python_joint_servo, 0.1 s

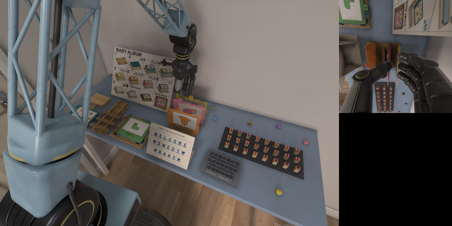R joints 6 29 -3 106 3 43 -5, 696 -92 990, 3 0 -100, 99 -9 3, 14, tips 0 -21 176, 30 17 178, 0 17 178, -30 17 178. Torso joints 507. Base. Camera 51 -281 1540, 63 26 -73, 34 -94 -4
arm.servo_j([0.097, 0.504, -0.060, 1.858, 0.046, 0.748, -0.087])
arm.gripper.move(0.014)
arm.move_thumb(0.000, -0.021, 0.176)
arm.move_index(0.030, 0.017, 0.178)
arm.move_middle(0.000, 0.017, 0.178)
arm.move_ring(-0.030, 0.017, 0.178)
torso.move(0.507)
base.move(0.000, 0.000, 0.000)

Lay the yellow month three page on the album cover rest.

arm.servo_j([0.136, 0.517, -0.062, 1.856, 0.048, 0.713, -0.129])
arm.gripper.move(0.013)
arm.move_thumb(0.000, -0.020, 0.176)
arm.move_ring(-0.030, 0.016, 0.178)
